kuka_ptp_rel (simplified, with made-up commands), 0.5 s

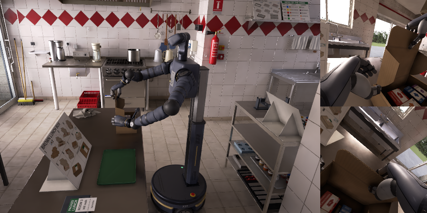R joints 66 18 -66 103 33 -97 67, 560 -8 1115, 3 0 -100, 100 2 3, 0, tips 16 40 123, 21 53 123, 8 52 125, -12 53 120, -27 52 108. L joints 63 60 -103 96 51 22 67, 536 158 1009, 9 -84 -54, -92 13 -36, 33, tips 15 -22 125, 21 -71 126, 4 -71 126, -13 -71 122, -27 -74 109. Torso joints 829. Base. Camera 497 1674 1740, -16 -91 -38, -99 16 3

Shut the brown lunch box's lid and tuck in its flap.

R: SET_index({index_x 0.2, index_y 0.9, index_z -0.1})
R: SET_middle({middle_x -1.2, middle_y 7.4, middle_z 4.5})
L: PTP_REL {A1 -0.88, A2 -2.15, A3 -3.40, A4 -7.54, A5 -13.26, A6 17.89, A7 -3.28}
L: GRIP(32.5)
L: SET_thumb({thumb_x -0.1, thumb_y -1.2, thumb_z 0.5})
L: SET_little({little_x -0.9, little_y 1.2, little_z 0.0})
